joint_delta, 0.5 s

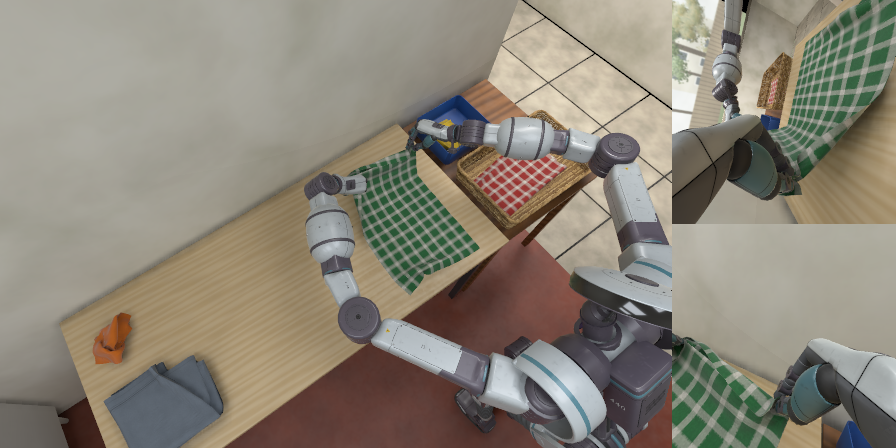R joints 116 44 -92 85 59 -27 54, 964 -139 140, 26 39 -88, 93 13 34, 0, tips 21 49 153, 31 63 155, 6 59 154. L joints 115 35 -82 60 127 -64 -117, 960 154 144, 54 -28 -80, 47 88 1, 0, tips 21 -46 154, 30 -63 155, 9 -63 155. Torso joints 377. Base. Camera 291 626 1500, 37 -22 -90, -57 -82 -4

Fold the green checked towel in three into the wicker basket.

R463427490370486544464500t505536483i497474487m501490494 L455464501443472630516501t505459481i498526487m499514492 T499
